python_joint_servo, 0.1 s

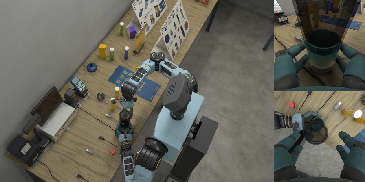R joints 71 31 -76 124 77 -101 140, 344 -51 253, 2 2 -100, 64 -77 0, 85, tips 19 -50 131, 19 51 131, -19 51 131, -19 -51 131. L joints -5 30 -56 96 22 7 81, 347 -38 42, 56 -78 -26, -81 -58 0, 58, tips 19 43 130, 19 -31 131, -19 -31 131, -19 44 131. Torso joints 862. Base. Camera -7 694 1737, 20 -51 -84, -88 -47 7
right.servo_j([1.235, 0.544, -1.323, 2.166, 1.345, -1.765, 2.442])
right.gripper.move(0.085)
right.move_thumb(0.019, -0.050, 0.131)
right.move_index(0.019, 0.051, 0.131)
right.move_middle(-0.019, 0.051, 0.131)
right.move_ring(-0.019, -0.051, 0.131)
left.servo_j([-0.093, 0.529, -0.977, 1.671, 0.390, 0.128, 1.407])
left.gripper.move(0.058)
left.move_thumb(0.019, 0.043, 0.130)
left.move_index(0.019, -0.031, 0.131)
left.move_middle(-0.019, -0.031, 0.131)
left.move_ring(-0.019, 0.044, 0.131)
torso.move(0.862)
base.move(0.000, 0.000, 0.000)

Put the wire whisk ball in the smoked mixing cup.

right.servo_j([1.311, 0.683, -1.235, 2.200, 1.457, -1.753, 2.276])
right.move_thumb(0.019, -0.051, 0.131)
right.move_middle(-0.019, 0.050, 0.131)
left.servo_j([-0.092, 0.529, -0.978, 1.671, 0.390, 0.131, 1.407])
left.gripper.move(0.043)
left.move_thumb(0.019, 0.007, 0.123)
left.move_index(0.019, 0.019, 0.103)
left.move_middle(-0.019, 0.019, 0.104)
left.move_ring(-0.019, -0.011, 0.112)
torso.move(0.860)
